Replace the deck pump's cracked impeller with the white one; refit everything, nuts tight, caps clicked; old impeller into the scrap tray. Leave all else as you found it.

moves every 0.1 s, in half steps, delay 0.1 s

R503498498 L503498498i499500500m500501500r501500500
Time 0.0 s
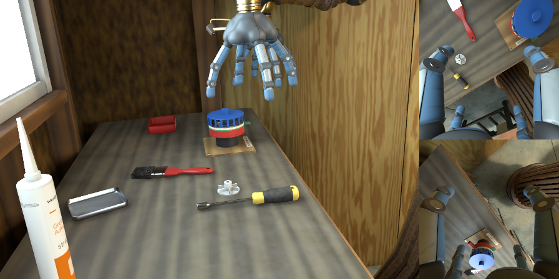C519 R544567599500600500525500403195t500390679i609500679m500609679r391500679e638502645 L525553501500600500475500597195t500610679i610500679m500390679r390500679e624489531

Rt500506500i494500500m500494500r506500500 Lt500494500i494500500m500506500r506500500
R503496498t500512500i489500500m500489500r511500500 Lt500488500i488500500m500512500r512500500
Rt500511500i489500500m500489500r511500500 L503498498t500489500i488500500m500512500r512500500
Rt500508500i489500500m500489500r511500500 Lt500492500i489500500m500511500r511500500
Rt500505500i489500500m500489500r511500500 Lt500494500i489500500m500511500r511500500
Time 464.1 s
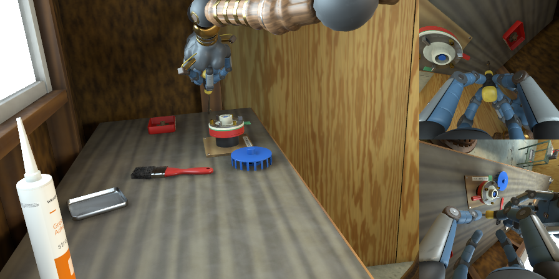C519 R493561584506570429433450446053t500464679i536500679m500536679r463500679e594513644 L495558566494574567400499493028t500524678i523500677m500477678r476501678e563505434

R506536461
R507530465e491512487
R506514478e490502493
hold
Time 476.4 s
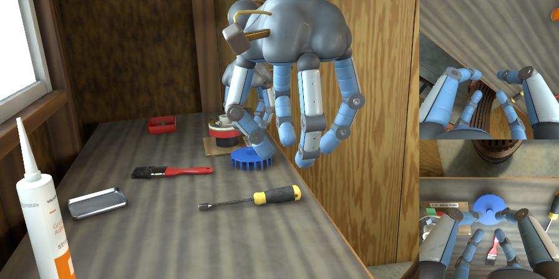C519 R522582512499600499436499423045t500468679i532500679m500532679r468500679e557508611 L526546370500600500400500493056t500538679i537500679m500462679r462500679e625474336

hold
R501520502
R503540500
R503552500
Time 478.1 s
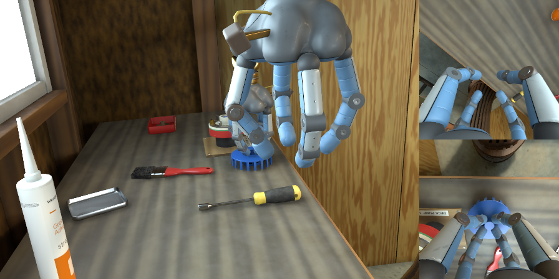C519 R522599512500600500436499423020t500480678i520500679m500520679r481500678e559515609 L526546370500600500400500493056t500538679i537500679m500462679r462500679e625474336

Rt500513493i481500489m500481489r518500490
Rt500512494i482500490r517500491
hold
Rm501482490
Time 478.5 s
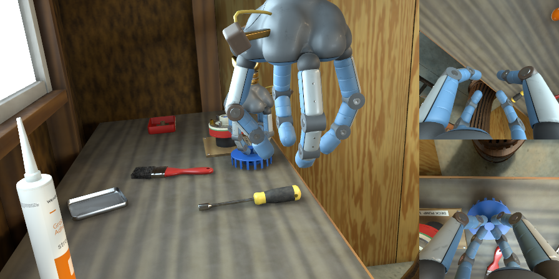C519 R522599512500600500436500423018t500481677i519500678m500519678r481500677e559515609 L526546370500600500400500493056t500538679i537500679m500462679r462500679e625474336

R502496503
R502486503
R501474502
R501456504
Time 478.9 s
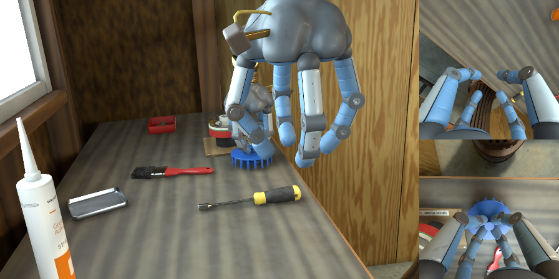C519 R522597512500600500436499423018t500481678i519500678m500519678r482500677e559514609 L526546370500600500400500493056t500538679i537500679m500462679r462500679e625474336

R499440508
R494426519t500514492i479500488m501479488r519500489e486460515
R491418531t500516491i477500486m501477486r522500487
R484418546t500518490i474500484m501474484r524500485
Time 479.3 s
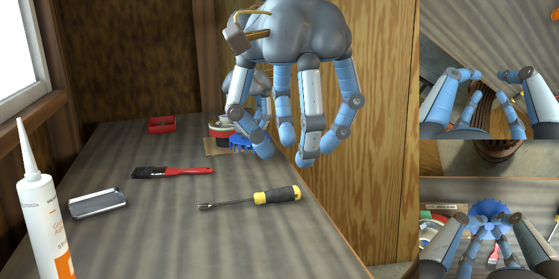C519 R521583514499600500436499423018t500482678i519500678m500519678r482500677e557506614 L526546370500600500400500493056t500538679i537500679m500462679r462500679e625474336

R479422560
R471432576e513456548
R468448585e519460550
R466466592e527468550
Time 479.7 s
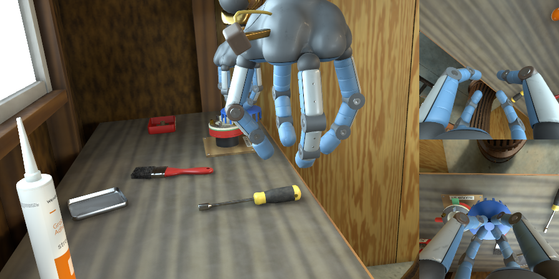C519 R515567528499600499436499423017t500482678i519500678m500519678r482500677e561497625 L526546370500600501400500493056t500538679i537500679m500462679r462500679e626474336

R466484592e530480545
R470512584e530496535
R475534571e527508523
R486540542e516516508
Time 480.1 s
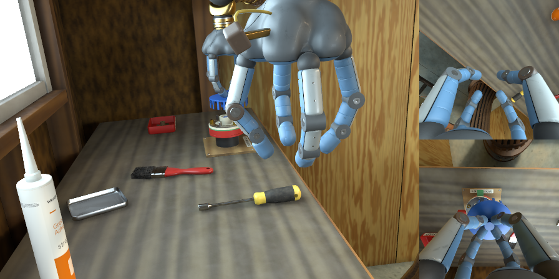C519 R508567547500600499436499423017t500482678i519500678m500519678r482500677e569496634 L526546370500600500400500493056t500538679i537500679m500462679r462500679e625473336

R496534515e503514498
R501520502
Rt500515491i477500486m501476486r521499487
Rt500514491i479500487m501478487r519499488
